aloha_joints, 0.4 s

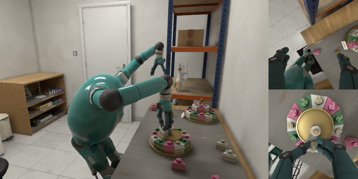R joints 107 91 -65 113 106 -96 103, 452 -308 131, 0 0 -100, 58 -82 1, 13, tips 0 -16 145, 12 15 147, -12 14 147. L joints 148 94 -84 106 -57 113 12, 394 316 294, 0 1 -100, 80 -60 0, 126, tips 0 75 145, 12 -74 147, -12 -74 147. Torso joints 397. Base. Camera 446 -1154 541, -17 95 -25, 98 17 -1
[2.576, 1.644, -1.472, 1.853, -1.004, 1.975, 0.210, 1.00, 0.000, 0.075, 0.145, 0.012, -0.074, 0.147, -0.012, -0.074, 0.147, 1.865, 1.588, -1.129, 1.969, 1.850, -1.680, 1.806, 0.10, 0.000, -0.016, 0.145, 0.012, 0.015, 0.147, -0.012, 0.014, 0.147, 0.397, 0.000, 0.000, 0.000]

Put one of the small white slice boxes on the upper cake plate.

[2.576, 1.644, -1.472, 1.853, -1.003, 1.976, 0.210, 1.00, 0.000, 0.075, 0.145, 0.012, -0.074, 0.147, -0.012, -0.074, 0.147, 1.876, 1.587, -1.122, 1.962, 1.859, -1.696, 1.805, 0.27, 0.000, -0.027, 0.145, 0.012, 0.026, 0.146, -0.012, 0.026, 0.147, 0.397, 0.000, 0.000, 0.000]
